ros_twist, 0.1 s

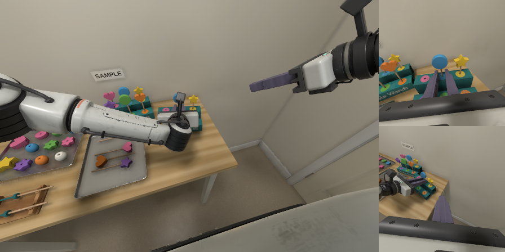R 428 -293 239, 71 28 -65, 37 -93 0, 0. L 579 -87 82, 90 -18 -40, -19 -98 0, 20. Base. Camera 146 -20 445, 65 -17 -74, -25 -97 0

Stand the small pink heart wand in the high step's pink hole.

right_twist: {linear: {x: 0.000, y: 0.000, z: 0.000}, angular: {x: 0.00, y: 0.00, z: 0.00}}
right_gripper: {position: 0.000}
left_twist: {linear: {x: -0.034, y: 0.009, z: 0.000}, angular: {x: 0.00, y: 0.00, z: 0.00}}
left_gripper: {position: 0.020}
cmd_vel: {linear: {x: 0.000, y: 0.000}, angular: {z: 0.00}}
